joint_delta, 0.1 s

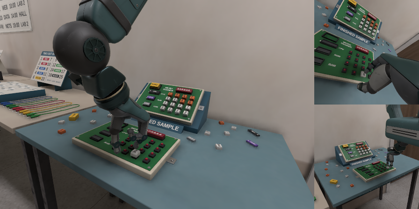R joints 10 74 143 -69 12, 311 -22 64, -5 14 -99, 94 -34 -10, 21, tips 15 21 125, 16 72 126, 7 43 74. Torso joints 842. Base. Camera 63 -249 272, 82 50 -29, 53 -85 5

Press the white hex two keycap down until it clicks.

R503509493504525501t500500500i500500500m500500500 B500500500
